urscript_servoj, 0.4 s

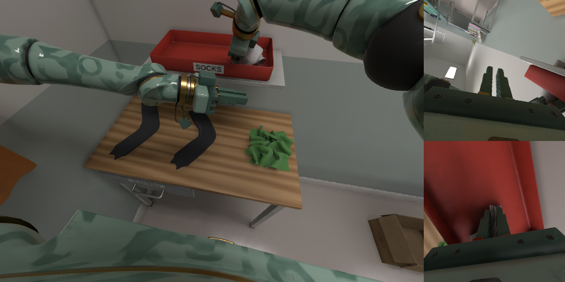R joints 108 -7 -114 43 -100 63 -49, 682 48 1160, 56 16 -81, 83 -11 55, 11. L joints 103 47 -115 119 -112 -7 -149, 447 6 1169, 27 -94 -22, 94 31 -17, 9. Torso joints 407. Base. Head 11 54. Camera 116 15 1434, 57 12 -81, 20 -98 0
servoj([1.8833, -0.1275, -1.9814, 0.7547, -1.7529, 1.0929, -0.8586]) # right
rq_move(230) # right
servoj([1.7960, 0.8131, -2.0021, 2.0808, -1.9535, -0.1281, -2.5985]) # left
rq_move(234) # left
set_torso([0.407])
set_base([0.000, 0.000, 0.0000])
set_head([0.1994, 0.9487])

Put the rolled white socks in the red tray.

servoj([1.8794, -0.1264, -1.9936, 0.7758, -1.7730, 1.0723, -0.8215]) # right
rq_move(236) # right
rq_move(233) # left
set_base([0.000, 0.000, -0.0005])
